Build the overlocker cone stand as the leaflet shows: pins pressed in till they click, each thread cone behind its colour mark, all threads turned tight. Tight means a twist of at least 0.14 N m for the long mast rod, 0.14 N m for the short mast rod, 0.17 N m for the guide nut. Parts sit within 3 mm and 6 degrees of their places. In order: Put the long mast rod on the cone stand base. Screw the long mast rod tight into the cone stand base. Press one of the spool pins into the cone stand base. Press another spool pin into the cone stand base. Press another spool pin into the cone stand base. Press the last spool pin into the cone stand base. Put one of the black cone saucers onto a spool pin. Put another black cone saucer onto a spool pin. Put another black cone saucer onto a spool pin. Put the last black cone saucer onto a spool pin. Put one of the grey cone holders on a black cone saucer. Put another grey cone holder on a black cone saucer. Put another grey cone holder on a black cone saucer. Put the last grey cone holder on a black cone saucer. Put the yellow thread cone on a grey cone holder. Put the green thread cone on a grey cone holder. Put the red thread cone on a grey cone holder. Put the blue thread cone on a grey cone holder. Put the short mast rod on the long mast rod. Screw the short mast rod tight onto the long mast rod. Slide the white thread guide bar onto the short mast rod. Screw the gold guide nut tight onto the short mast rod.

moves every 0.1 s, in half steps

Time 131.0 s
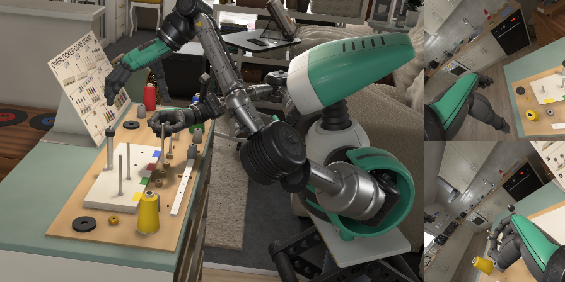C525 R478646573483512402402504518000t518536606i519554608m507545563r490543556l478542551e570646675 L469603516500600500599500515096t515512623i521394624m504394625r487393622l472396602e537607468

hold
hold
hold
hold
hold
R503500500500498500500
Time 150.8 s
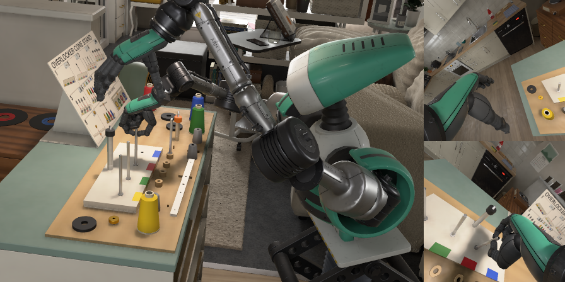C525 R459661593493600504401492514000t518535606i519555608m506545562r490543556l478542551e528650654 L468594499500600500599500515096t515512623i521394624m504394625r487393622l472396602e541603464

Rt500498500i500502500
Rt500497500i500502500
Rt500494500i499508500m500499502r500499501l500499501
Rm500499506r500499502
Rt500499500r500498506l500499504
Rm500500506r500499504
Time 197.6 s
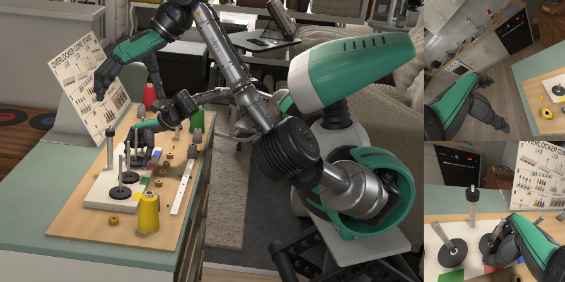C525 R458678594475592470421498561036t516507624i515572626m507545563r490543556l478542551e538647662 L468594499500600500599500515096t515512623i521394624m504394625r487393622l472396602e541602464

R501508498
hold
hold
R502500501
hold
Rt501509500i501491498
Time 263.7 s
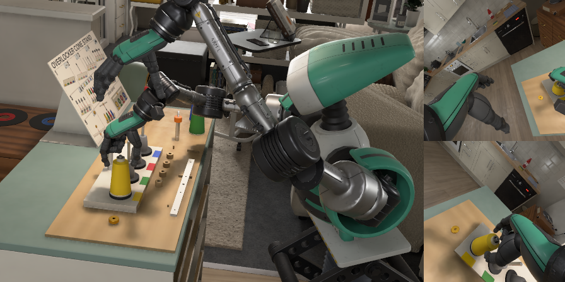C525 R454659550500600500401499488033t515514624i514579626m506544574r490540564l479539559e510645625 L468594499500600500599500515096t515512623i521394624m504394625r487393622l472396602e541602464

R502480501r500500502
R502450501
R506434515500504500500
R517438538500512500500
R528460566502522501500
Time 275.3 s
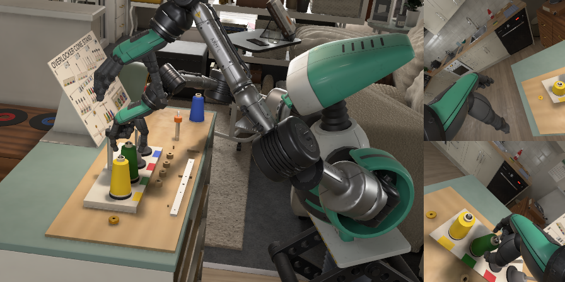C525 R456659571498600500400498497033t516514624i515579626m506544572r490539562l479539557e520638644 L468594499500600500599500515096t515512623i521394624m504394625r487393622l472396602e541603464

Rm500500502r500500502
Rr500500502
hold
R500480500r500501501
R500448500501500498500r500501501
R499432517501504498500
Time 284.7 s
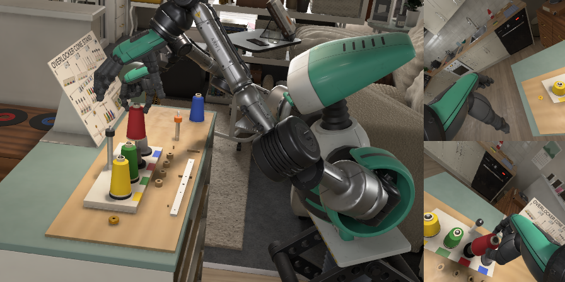C525 R459641592499600499401499515021t515521624i515570625m507545563r490543556l478542551e526634651 L467594499500600500599500515096t515512623i521394624m504394625r487393622l472396602e541602464

R500582500
R500576500
R501560498
R503542500
R502520501
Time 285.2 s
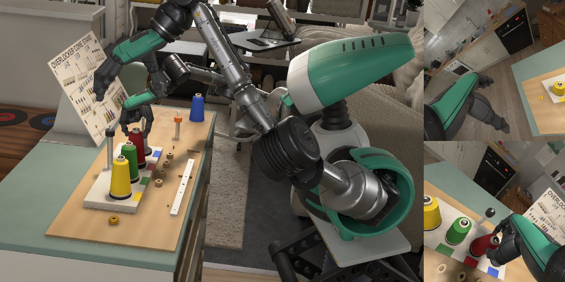C525 R459658592499600499401499514021t515521624i515570625m507545563r490543556l478542551e529640655 L467594499500600500599500515096t515512623i521394624m504394625r487393622l472396602e541602464

hold
R500502500
R500502500
Rt502516497i502484496
Rt501505499i501495499
Rt500499500i500501500
Rt500499500i500501500
Rt500499500i500502500
Rt500498500i500502500
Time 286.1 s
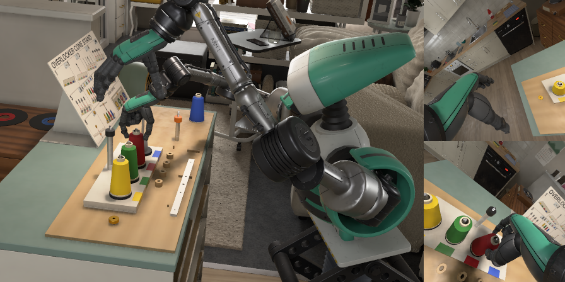C525 R459659592499600499401499514025t515519624i515573625m507545563r490543556l478542551e529640656 L468594499500600500599500515096t515512623i521394624m504394625r487393622l472396602e541602464

Rt500495500i500506500m500499502r500499501l500499501
Rt500494500i500506500m500499506r500499502l501497503
Rt500497500m500498507r500498506l501498505
Rm500499507r500499504
Rm500500506r500497504
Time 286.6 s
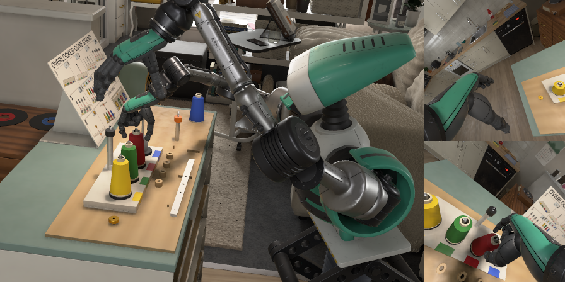C525 R459659592499600499401499514032t515514624i515579625m507543571r490541561l479539556e529640656 L468594499500600500599500515096t515512623i521394624m504394625r487393622l472396602e541602464

Rr500498503l500500502
Rr500499503
Rl500500502
Rl500500502
R500494500r500501501
R500470500r500501501l500500502
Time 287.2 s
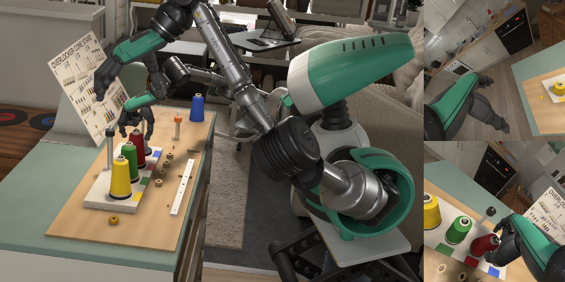C525 R459658592499600499401499515032t515514624i515579625m507543574r490540565l478539559e529640656 L468594499500600500599500515096t515512623i521394624m504394625r487393622l472396602e541602464

R502442504r500501501
R510434520500506500500r500500501
R518444542500514500500
R528466569501524498500
R536486588501530498500
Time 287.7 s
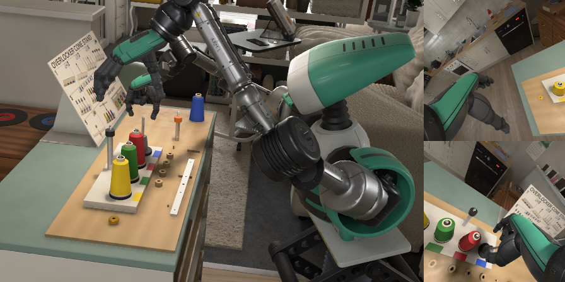C525 R463646602499600499404499527032t515514624i515579625m507543574r490540566l478539560e531637657 L468594499500600500599500515096t515512623i521394624m504394625r487393622l472396602e541602464

R542502597501528498500
R540510599500526500500
R540512599500526500500
R540510599501524498500
R542510597501524498500
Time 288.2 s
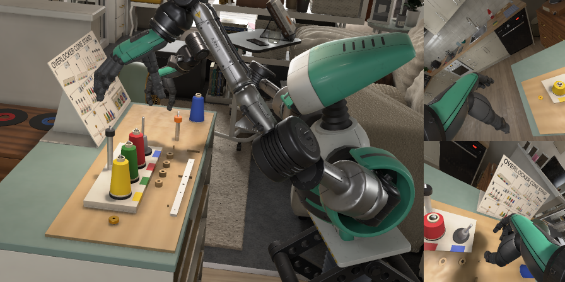C525 R474648628499600499412499548032t515514624i515579625m507543574r490540566l478539560e549638669 L468594499500600500599500515096t515512623i521394624m504394625r487393622l472396602e541602464

R542510597501524498500
R542510600501524498500
R540510599501524498500e577504518
R540512599501526498500e572506515
R540512599501526498500e570508511
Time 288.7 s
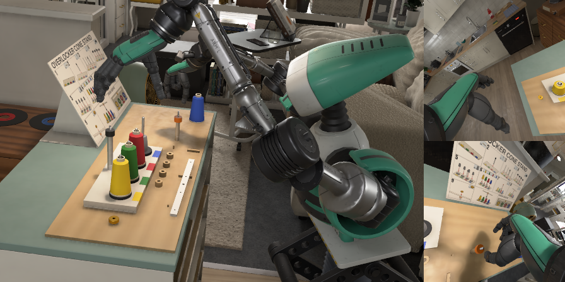C525 R485652654500600500426500567032t515514624i515579625m507543574r490540566l478539560e570639675 L467594499500600500599500515096t515512623i521394624m504394625r487393622l472396602e541603464

R540508599502524501500e568504507
R542510597502524501500
R542510597500524500500
R540514599501526498500
R539512597501526498500
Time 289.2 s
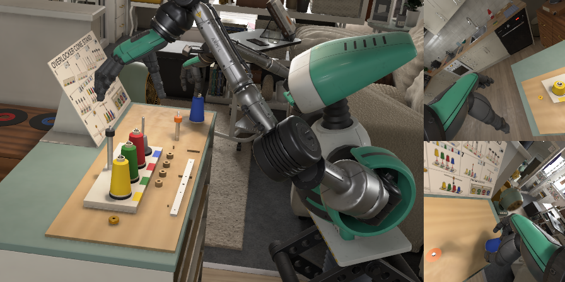C525 R496655680499600500442500582032t515514624i515579625m507543574r490540566l478539560e587640676 L468594499500600500599500515096t515512623i521394624m504394625r487393622l472396602e542602464

R538512592501526498500
R533516575500520500500
R524518554502514501500
R513512530502508501500
hold
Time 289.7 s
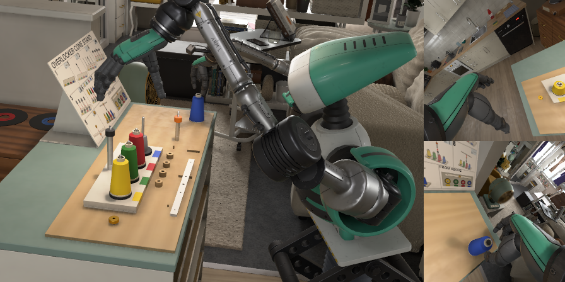C525 R502658695499600500454500589032t515514624i515579625m507543574r490540566l478539560e594640675 L468594499500600500599500515096t515512623i521394624m504394625r487393622l472396602e542602464

R500500500
hold
R501502498
R501516498500502500500
R500534500
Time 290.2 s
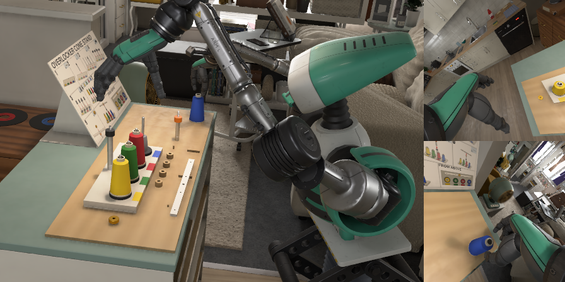C525 R502661695499600500455500589032t515514624i515579625m507543574r490540566l478539560e595640675 L468594499500600500599500515096t515512623i521394624m504394625r487393622l472396602e542602464

R498540499
R500536500
R501520498
R500508500
R500500500
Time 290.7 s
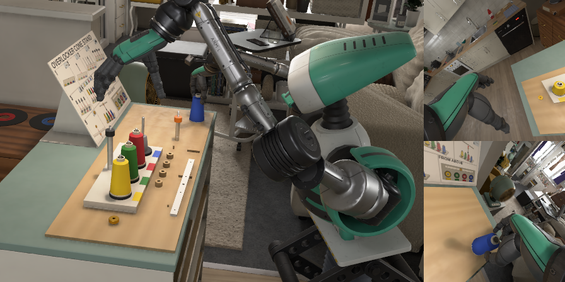C525 R502667695499600500455499589032t515514624i515579625m507543574r490540566l478539560e597640674 L468594499500600500599500515096t515512623i521394624m504394625r487393622l472396602e542602464

hold
Rt500503500i499497500
Rt500505500i499495500
Ri500495500
Rt500504500i500494500
Rt500504500i500494500
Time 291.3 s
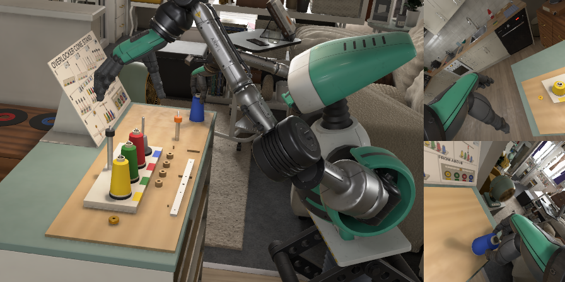C525 R502667694499600500455499589023t515519624i515573626m507543574r490540566l478539560e597640674 L468594499500600500599500515096t515512623i521394624m504394625r487393622l472396602e542602464

Ri500495500
Rt500504500i500499500
Rt500506499i501492498r500500499l501500499
Rt501514497i502484496m500500497r500500497l501500497
Rt502520495i503477493
R500494500t502520495m500500497r500500497l501500497
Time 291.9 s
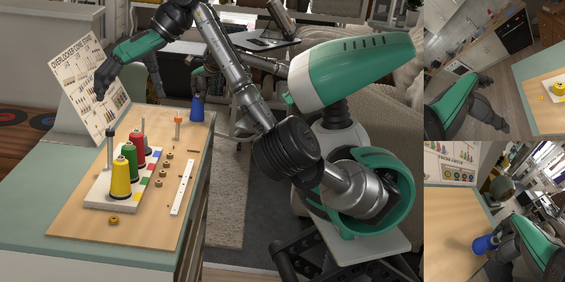C525 R502667695499600500455499589020t515522624i515570625m507544571r490540563l479539558e597640674 L468594499500600500599500515096t515512623i521394624m504394625r487393622l472396602e542602464

R501470498500496500500t502521495i503478494m500500497r500500497l501500497
R498442496500490500500m500500497e483506502
R494424488500486500500m500500497r500500497l500500498
R489418479500482500500m500500497r500500497l500500498
R482420464500480500500
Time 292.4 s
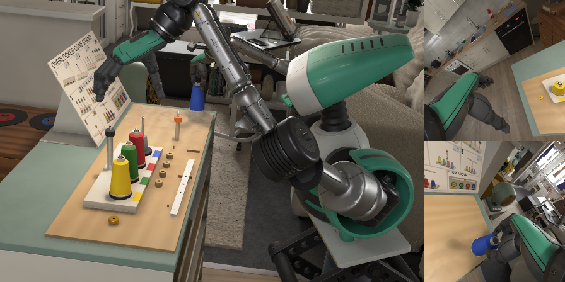C525 R501653692499600500447499585019t515521624i515569625m507544567r491540559l479539554e592640675 L467594499500600500599500515096t515512623i521394624m504394625r487393622l472396602e541603464

R478430450500478500500t501522494m500500497r499501498l500501498
R470440434500476500500
R461448423500476500500
R457460412500476500500m500501498r500501499l500501499
R455472408500476500500
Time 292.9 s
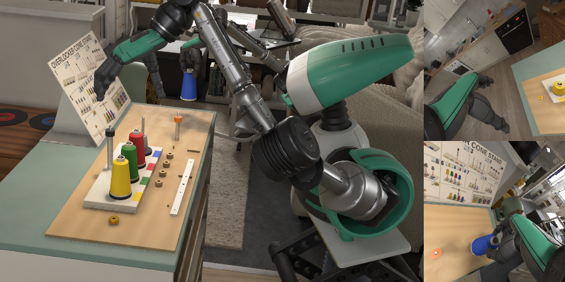C525 R492638675499600500430499572019t515522624i515569625m507544564r490541557l479540552e577638676 L468594499500600500599500515096t515512623i521394624m504394625r487393622l472396602e541603464

R454480405500478500500
R454482405500480500500r500502499l500501499
R454482405500480500500
R454484405498480499500
R456484403498480499500e425490473
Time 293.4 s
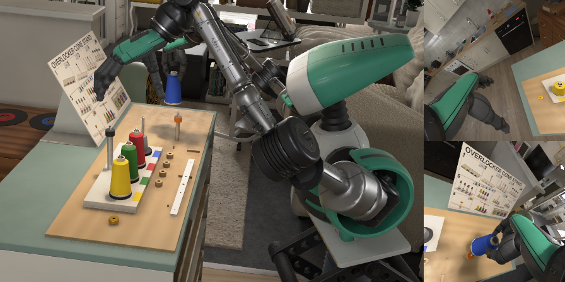C525 R480633650500600500418499557020t515522624i515569625m507545563r490543556l478542551e557637672 L468594499500600500599500515096t515512623i521394624m504394625r487393622l472396602e541603464

R457484404500480500500e427488470
R456482406499478502500e429486464
R456484406499478502500e428490460
R454484405499480502500e431486455
R456488409500480500500
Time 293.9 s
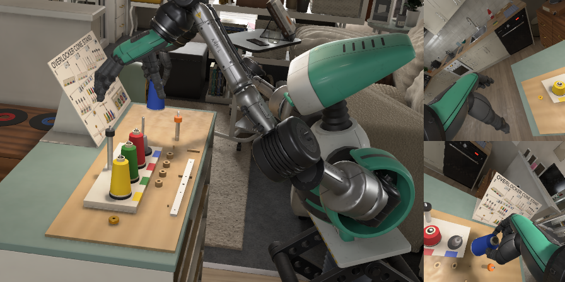C525 R468629625500600500409500541020t515522624i515569625m507545563r490543556l478542551e538634662 L468595499500600500599500515096t515512623i521394624m504394625r487393622l472396602e541603464

R463492424499482502500
R477502445499486502500
R489504472499492502500
hold
hold
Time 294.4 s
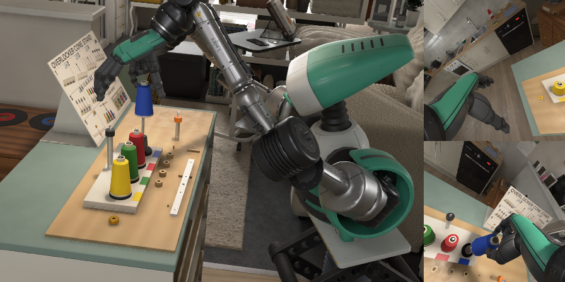C525 R462629613499600500405500531020t515522624i515569625m507545563r490543556l478542551e530633656 L468594499500600500599500515096t515512623i521394624m504394625r487393622l472396602e541603464

R500498500
R500500500
R499510502
R496524505
R498538503
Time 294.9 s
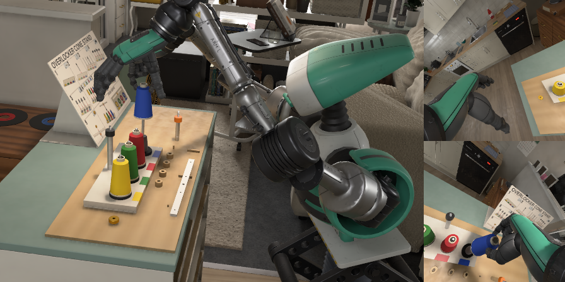C525 R461632613499600500405499531020t515522624i515569625m507545563r490543556l478542551e531634657 L468594499500600500599500515096t515512623i521394624m504394625r487393622l472396602e541603464

R500550503
R502566501
R502578501
R503582500
R501578498e525516519
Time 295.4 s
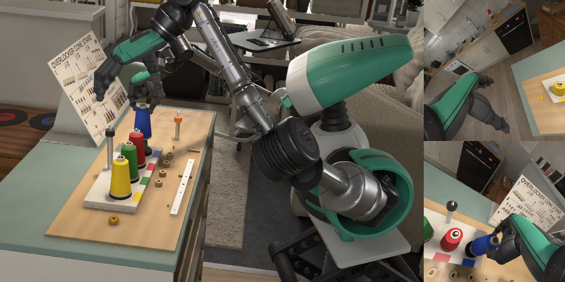C525 R461649613499600500405499531020t515522624i515569625m507545563r490543556l478542551e537641662 L467594499500600500599500515096t515512623i521394624m504394625r487393622l472396602e541603464

R500562500
R500540500
R502520501
hold
hold
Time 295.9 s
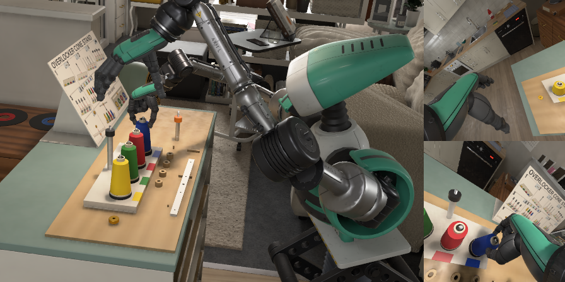C525 R461658613498600500405499531019t515522624i514569625m507545563r490543556l478542551e540642664 L468594499499600500599500515096t515512623i521394624m504394625r487393622l472396602e541603464

hold
R501500498
R502498497
hold
R502500497
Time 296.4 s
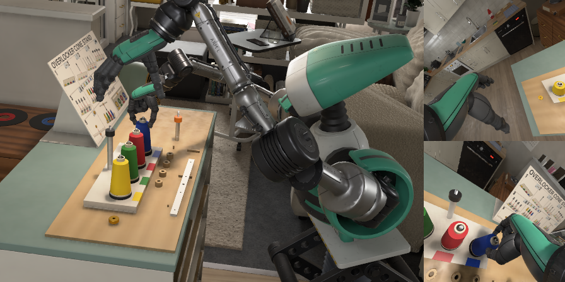C525 R461658613499600500405499531020t515522624i514569625m507545563r490543556l478542551e540642664 L467594499500600500599500515096t515512623i521394624m504394625r487393622l472396602e541603464

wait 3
R500502500t501516497i503484496
Rt500505499i501494499
Rt500499500i500501500
Rt500499500
Rt500499500i500502500
R500500500t500498500i500502500
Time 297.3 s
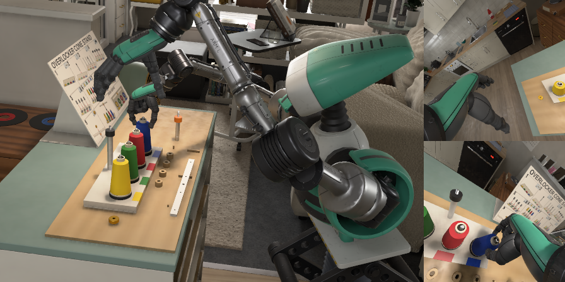C525 R461659613499600500405499531023t515520624i514572625m507545563r490543556l478542551e539642664 L468594499500600500599500515096t515512623i521394624m504394625r487393622l472396602e541603464

Rt500495500i500507500m500500502r500499502l500499501
Rt500492500i500508500m500499506r500497503
Rt500495500r500498506l501498505
Rt500499500i500502500m499500506r500499504l501499503
Rm499500506r500500503l501499506
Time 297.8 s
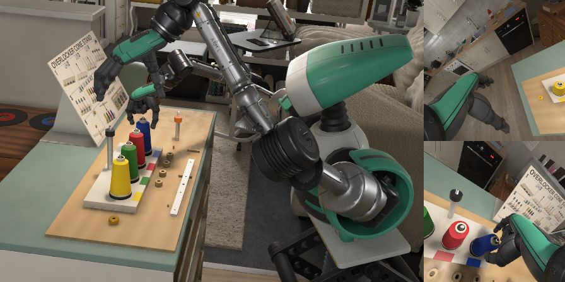C525 R461659613499600500405499531033t515514624i514579625m506544570r490540561l479540555e539642664 L468594499500600500599500515096t515512623i521394624m504394625r487393622l472396602e541603464

Rr500500502
Rm500500503r500500502l500499504
Rr500500502l500500502
Rr500500502l500500501
R500498500r500500502 L502498501
R503484500502500501500e495504494 L504484501e488502509
R503464500e492502487 L507462500499500502500e481498521
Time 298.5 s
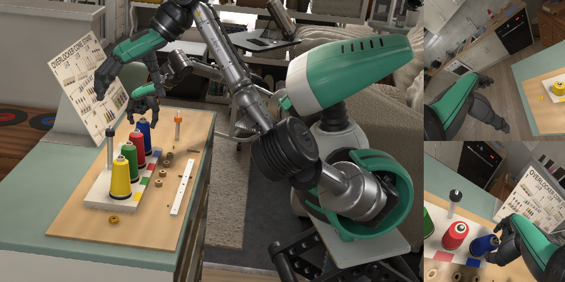C525 R461658613499600500405499531032t515514624i514579626m506544574r490540565l479539559e539643663 L468593499500600500599500515096t515512623i521394624m504394625r487393622l472396602e540603465

R503450500e493496482 L507448500e483486529
R503452500e494496478 L504454501e486482532
R500462500500500500500e495498476 L497464500e487484530
R497482500e494512478 L491484498e485498529
R496500499501500498500e492524481 L491500498501500498500e487510520
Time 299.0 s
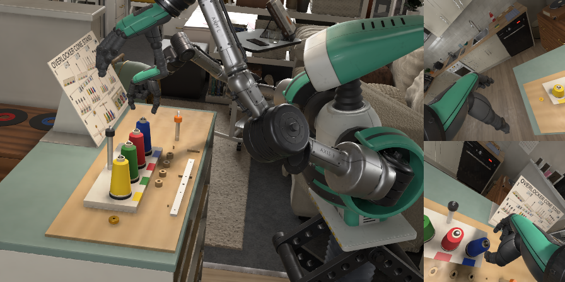C525 R462646613498600500405498531032t515514624i514579626m506544574r490540566l479539559e537642658 L468581499498600500599502515096t515512623i521394624m504394625r487393622l472396602e537599473

R497508500e491522488 L494508498
R497500500500500500500
hold
R503494500
R508496509500504500500t500504500i500495500
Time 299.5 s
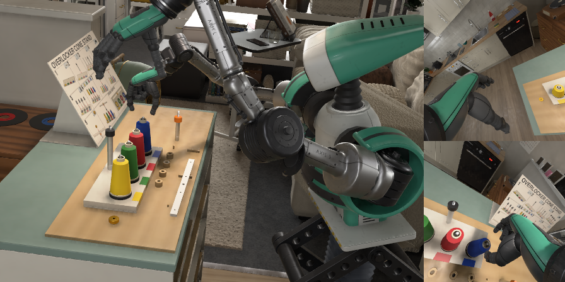C525 R461647613499600500405499531032t515514624i514579626m506544574r490540566l479539559e536645656 L468583499499600501599500515096t515512623i521394624m504394625r487393622l472396602e536601474

R524496531500510500500t500505500
R540498556500516500500i500494500
R551506574500520500500t500504500
R557514584500522500500t501504499i501494499 L502498501
R559520588500522500500t500499500i500499500
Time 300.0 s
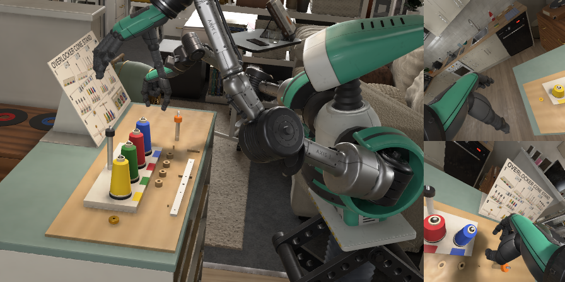C525 R471649627499600500410499544022t515520624i515572625m506544574r490540566l479539559e551641667 L467583499499600501599501515096t515512623i521394624m504394625r487393622l472396602e536601474

R559520585500522500500t500501500i500497500
R557520581501522498500t501508499i501492498m500500498r500500499l500500499e632356535
R551518572501520498500t500501500i500501500m500500501r500500501l501500500
R542520560498516499500m500500501
R528522542498512499500i499505501l500500501 L500500500
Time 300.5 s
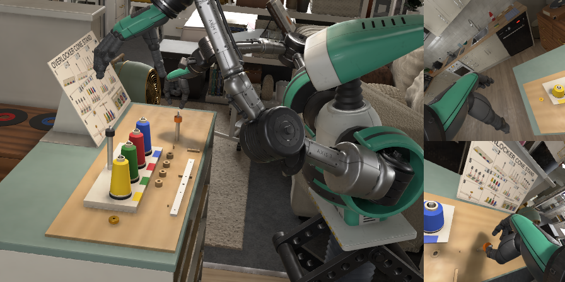C525 R485655647499600500419499559019t515523624i515571625m506544574r490540566l479539559e580612674 L468583499499600501599501515096t515512623i521394624m504394625r487393622l472396602e536601474

R513512522
R504504505500502500500
hold
hold
R500498500
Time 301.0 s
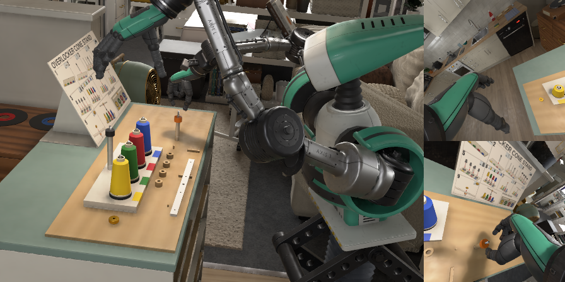C525 R487657649499600500421499561021t515521624i515572625m506544574r490540566l479539560e583609674 L468583499499600501599501515096t515512623i521394624m504394625r487393622l472396602e536601474

hold
R500516500
R499538502
R499552502
R500550500
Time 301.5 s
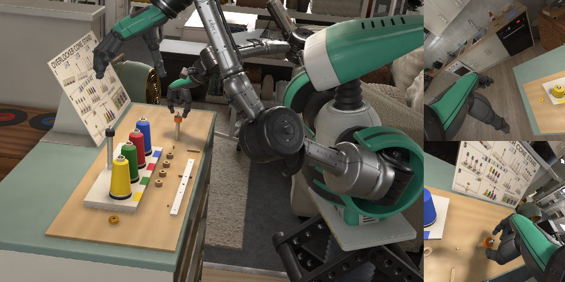C525 R486665650499600500421499561021t515521624i515572625m506544574r490540566l479539560e583610674 L468583499499600501599501515096t515512623i521394624m504394625r487393622l472396602e536601474

R501532498
R500512500
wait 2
Rt500501500i500498500
Rt500505500i500495500
hold
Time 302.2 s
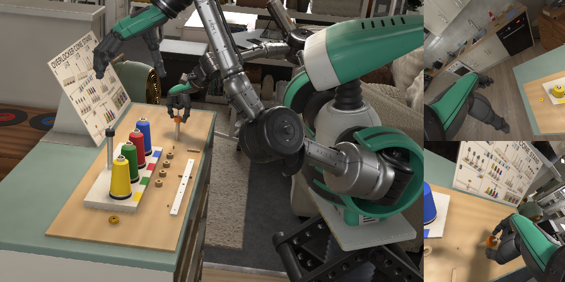C525 R486668650499600500421499561019t515522624i515570625m506544574r490540566l479539560e582610674 L468583499499600501599501515096t515512623i521394624m504394625r487393622l472396602e536601474

Ri500495500
Rt500503500i500495500
Rt500503500i500495500
Rt500503500i500495500
Rt500501500i500497499
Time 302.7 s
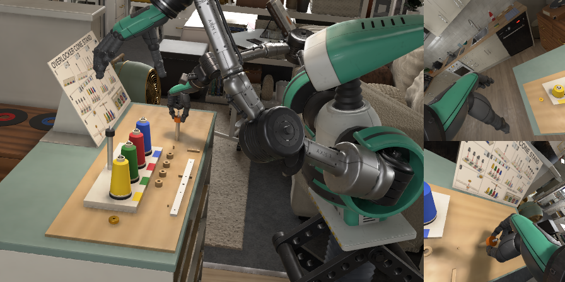C525 R486667650499600500421499561012t515527624i515564626m506544574r490540566l479539560e582610674 L468583499499600501599501515096t515512623i521394624m504394625r487393622l472396602e536601474

Rt501509498i502490497m500500498r500500498l500500498
Rt502517495i503484494m500500497r500500497l501500497
Rt502520494i503482494m500500497
R500482500t502520494i503481493m500500497r500500497l501501497
R500458500500498500500m500500497r500500497
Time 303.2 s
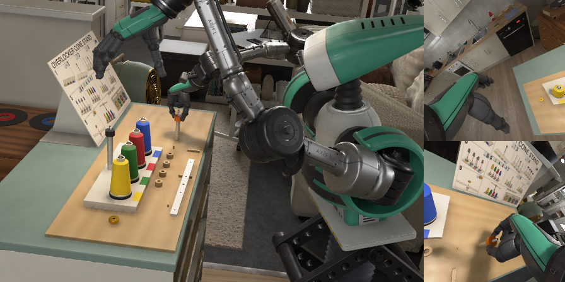C525 R486665650499600500421499561010t515528624i516562625m506544570r491540563l479540556e582610674 L467583499499600501599501515096t515512623i521394624m504394625r487393622l472396602e536601474

R498436499500494500500m500500497l500500498
R498424496500488500500m500500497r500500497l500500498
R492418487500482500500
R487418478500480500500m500500497r500500497l500501498
R480432470500480500500
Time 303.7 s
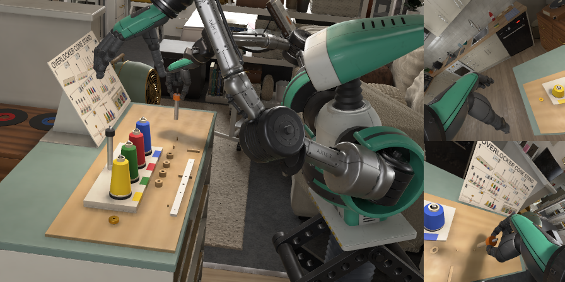C525 R484645646499600500414499550010t515528624i517562625m506544566r491540559l479541553e582611674 L468583499499600501599501515096t515512623i521394624m504394625r487393622l472396602e536601474

R475448466500482500500m500500497r499501498l500501498
R477456465502484501500
R475462463502486501500e388628485
R470468457500484500500m500501499r500501499l500501499e374628464
R466468446500482500500e388580452
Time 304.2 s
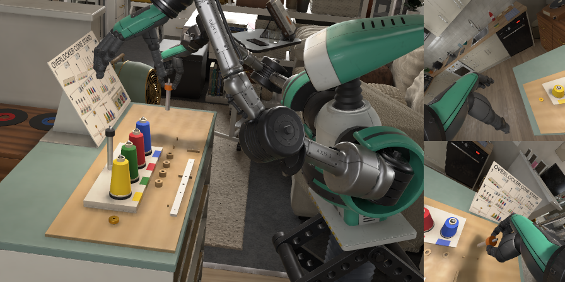C525 R477635636499600500407499537010t515528624i517562625m506544563r490541557l478542551e559634672 L467583499499600500599501515096t515512623i521394624m504394625r487393622l472396602e536601474

R461470435501480498500e408526453
R454468422500480500500r500502499e420492454
R447472412502478501500e425480453
R443474409500478503500e427480447
R442478411499478502500
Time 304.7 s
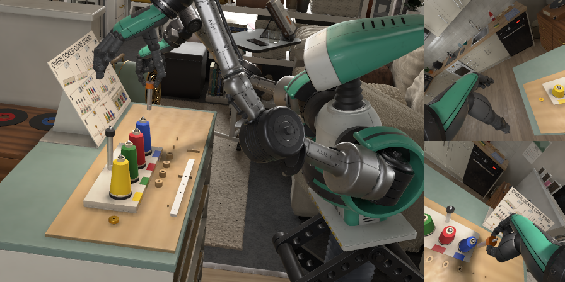C525 R464628615499600500402499519010t515528624i517562625m506545563r490543556l478542551e537635659 L468583499499600501599501515096t515512623i521394624m504394625r487393622l472396602e536601474

R442478411499478502500
R442476411500478503500
R443478409500478503500
R445482413499476502500t503519494
R449488418499474502500
